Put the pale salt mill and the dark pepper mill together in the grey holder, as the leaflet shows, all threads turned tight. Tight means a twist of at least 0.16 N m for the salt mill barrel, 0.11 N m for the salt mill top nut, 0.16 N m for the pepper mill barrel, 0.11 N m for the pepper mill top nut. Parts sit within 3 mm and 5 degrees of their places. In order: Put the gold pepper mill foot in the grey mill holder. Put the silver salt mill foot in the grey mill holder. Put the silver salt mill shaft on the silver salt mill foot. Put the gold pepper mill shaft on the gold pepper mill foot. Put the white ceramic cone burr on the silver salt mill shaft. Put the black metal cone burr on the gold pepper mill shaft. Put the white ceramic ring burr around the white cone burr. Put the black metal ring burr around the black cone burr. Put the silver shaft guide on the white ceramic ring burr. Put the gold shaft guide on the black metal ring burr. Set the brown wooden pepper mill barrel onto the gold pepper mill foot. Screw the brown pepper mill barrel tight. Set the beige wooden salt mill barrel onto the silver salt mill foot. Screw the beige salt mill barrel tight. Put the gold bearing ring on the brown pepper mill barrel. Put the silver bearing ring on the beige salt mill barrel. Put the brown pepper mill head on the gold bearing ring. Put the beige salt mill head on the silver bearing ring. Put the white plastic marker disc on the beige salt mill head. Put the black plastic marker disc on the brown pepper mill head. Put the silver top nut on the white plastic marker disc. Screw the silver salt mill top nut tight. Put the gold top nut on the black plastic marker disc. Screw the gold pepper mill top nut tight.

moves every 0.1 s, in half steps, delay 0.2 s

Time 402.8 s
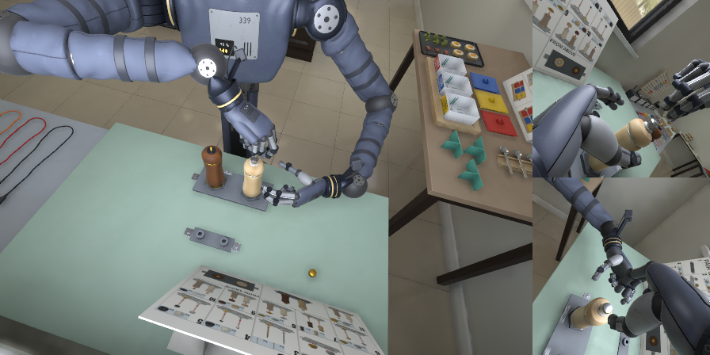C557 R504621350500600500591500459035t514522625i524571625m507571625r490541566l478539559e402565350 L518640342413500548548500587080t515501624i523406626m506406625r490459566l479461560e604630412

R498502502
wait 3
R500508500500488500500 L480500512t500495500i500504500m500505500
R500520500500476500500 L460500524
R498526498500470500500 L448500530t500495500i500504500m500505500
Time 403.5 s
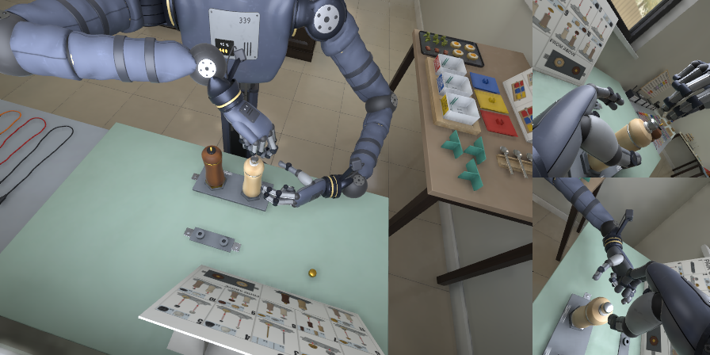C557 R504621350500600500591500459035t514522625i524571625m507571625r490541566l478539559e402565350 L518640342413500548548500587080t515501624i523406626m506406625r490459566l479461560e604630412

R498526498500468500500 L450500528t500495500i500504500m500505500
R500526498500468500500 L460500524t500495500i500504500m500505500
R502526500500470500500e500514498 L472498516t500495500i500504500m500505500
R502524500500472500500 L486498508t500495500i500504500m500505500
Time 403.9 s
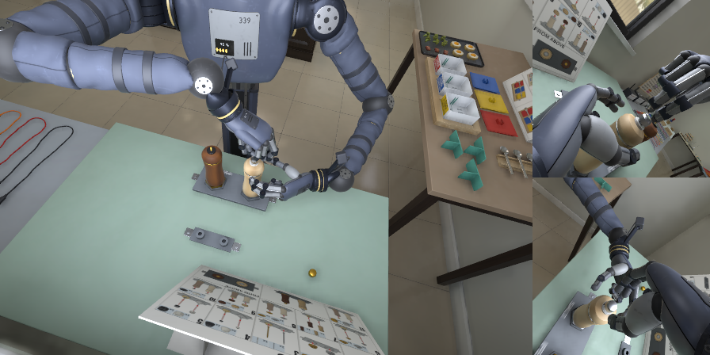C557 R504626350500600500598500479035t514522625i524571625m507571625r490541566l478539559e400569350 L508640348413500548548500587070t515496624i523410626m506412626r490459566l479461560e602632413

R500518500500476500500 Lt500495500i500504500m500505500
R498512500500486500500 Lt500495500i500505500m500505500
Lt500496500i500505500m500505500
R500500500 Lt500496500i500505500m500505500
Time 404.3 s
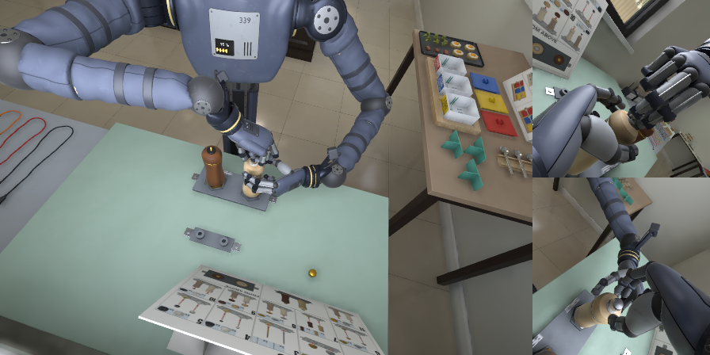C557 R504630350500600500600500497035t514522625i524571625m507571625r490541566l478539559e401573350 L505640350413500548548500587059t515491624i523415625m506417626r490459566l479461560e602633414

Lt500501500i500505500m500505500
Li500505500m500500499
Li500505500
Lt500499500i501500500m500501499
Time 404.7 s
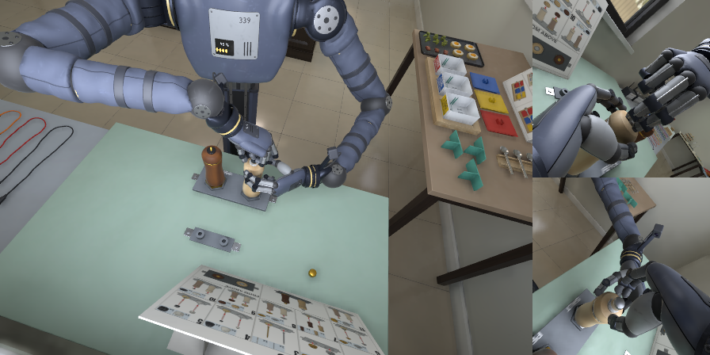C557 R504631350500600500600500501035t514522625i524571625m507571625r490541566l478539559e401573350 L505640350413500548548500587050t515487624i523421626m506422626r490459566l479461560e602633414

Lt501487499i500505499m500507499r500500499l500499499
Lt502474496i499510498m500513497r500500497l501500497
Lt502467493i498515497m500516496
Lr500500497l501499497
